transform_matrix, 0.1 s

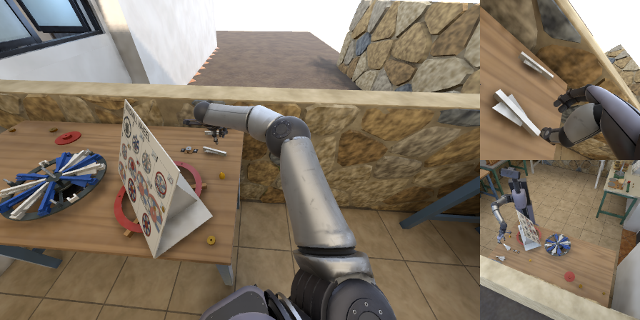R 668 -196 98, -1 0 -100, 70 -71 -1, 38, tips 13 14 104, 20 64 105, 6 64 105, -8 34 55. Base. Head -26 46. Camera 124 -37 537, 63 -30 -72, -43 -90 0
matrix: 0.714 0.700 -0.007 0.668 0.700 -0.714 0.001 -0.196 -0.004 -0.005 -1.000 0.098; gripper: 0.038; thumb: 0.013 0.014 0.104; index: 0.020 0.064 0.105; middle: 0.006 0.064 0.105; ring: -0.008 0.034 0.055
base: 0.000 0.000 0.000
head: -0.448 0.798

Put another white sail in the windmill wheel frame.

matrix: 0.713 0.701 -0.004 0.669 0.701 -0.713 0.001 -0.196 -0.003 -0.003 -1.000 0.066
head: -0.447 0.798
